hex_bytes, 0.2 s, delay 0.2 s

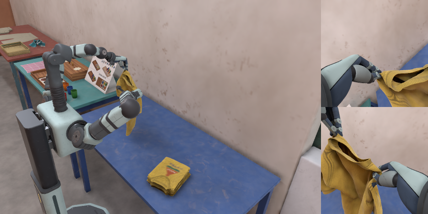R -156 772 1455, -31 60 74, 81 -24 54, 0, tips 17 59 94, 17 71 108, 4 31 101, -11 56 102. L -211 649 1569, 30 94 16, -72 34 -61, 0, tips 12 -35 104, 18 -42 105, 3 -39 105, -10 -38 102. Base. Camera 1151, 1 51 86, 100 -2 0

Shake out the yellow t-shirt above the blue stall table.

8488377487E77147ACFFF8008008008008008008008008008008008007BC8198127F983F809FFF800800800800800800800800800800800800800800800
